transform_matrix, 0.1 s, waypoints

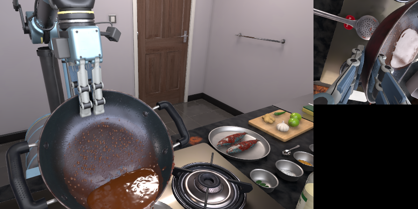R 814 33 384, 10 1 -100, 99 14 10, 12. Camera 1246 -51 582, -79 45 -42, 49 87 2
matrix: -0.137 0.986 0.098 0.814 0.990 0.137 0.008 0.033 -0.005 0.098 -0.995 0.384; gripper: 0.012

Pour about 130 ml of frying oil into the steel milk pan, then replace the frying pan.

matrix: -0.137 0.988 0.069 0.812 0.991 0.137 0.001 0.034 -0.009 0.069 -0.998 0.387; gripper: 0.000
